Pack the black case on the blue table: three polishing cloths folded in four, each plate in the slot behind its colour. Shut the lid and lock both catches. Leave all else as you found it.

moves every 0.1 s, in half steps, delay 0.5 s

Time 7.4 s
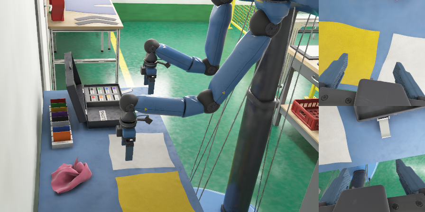C530 R505722682500600500478500598094e580686690 L485735563500600500478500598094e564676577

R502536500e500540500 L500536500e500540500
R500538498e500540500 L500538500e500540500
R500538498e500540500 L500540500e500540500
R500534500e498540500 L500534500e500540500
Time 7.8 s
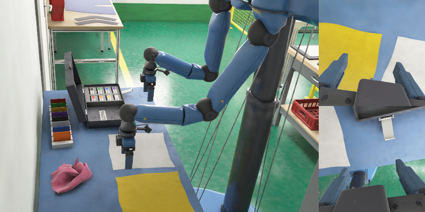C530 R505732681500600500478500598094e581695689 L485746563500600500478500598094e564684577

R500522500e496536499 L500522500e500536500
hold
hold
hold
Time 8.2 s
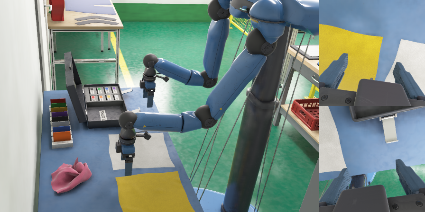C530 R505741681500600500478500598094e581704690 L485755563500600500478500598094e564693577

R502502500
hold
R497500497500500500460 L500500502500500500460
R486500482500500500460 L496502509500500500460
